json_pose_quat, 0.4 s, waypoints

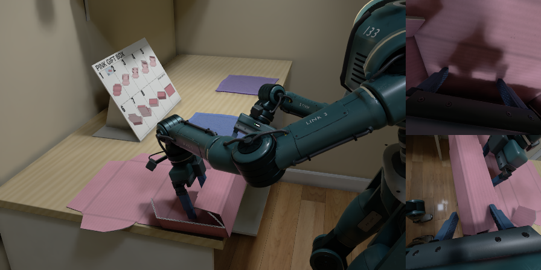R 406 -5 870, 32 57 -75, 92 -1 38, 72. L 485 142 817, -31 1 -95, -2 -100 0, 110. Base. Camera 221 987 1441, 25 -86 -44, -96 -27 -2
{"right": {"position": [0.406, -0.005, 0.870], "rotation": [0.077, -0.624, -0.699, -0.342], "gripper": 0.072}, "left": {"position": [0.485, 0.142, 0.817], "rotation": [0.002, -0.988, 0.012, 0.154], "gripper": 0.110}, "base": [0.000, 0.000, 0.000]}

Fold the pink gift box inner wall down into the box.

{"right": {"position": [0.407, -0.003, 0.862], "rotation": [0.102, -0.640, -0.699, -0.302], "gripper": 0.071}, "left": {"position": [0.483, 0.144, 0.806], "rotation": [0.003, -0.988, 0.012, 0.157]}}
